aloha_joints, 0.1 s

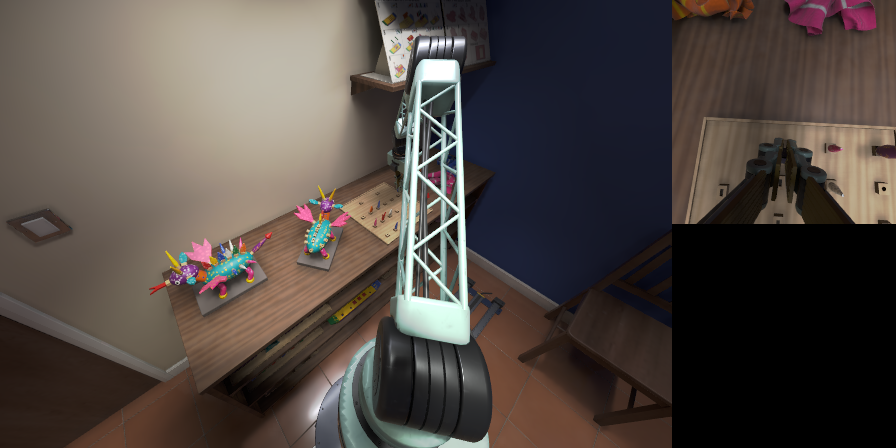R joints 49 59 78 -18 31 -121, 651 -799 83, 3 -28 -96, -100 5 -4, 5. Torso joints 220. Camera 44 159 832, 56 -45 -70, -63 -78 0
[0.857, 1.032, 1.364, -0.322, 0.533, -2.115, 0.03, 0.220]

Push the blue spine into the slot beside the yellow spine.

[0.840, 0.972, 1.478, -0.350, 0.472, -1.920, 0.00, 0.220]
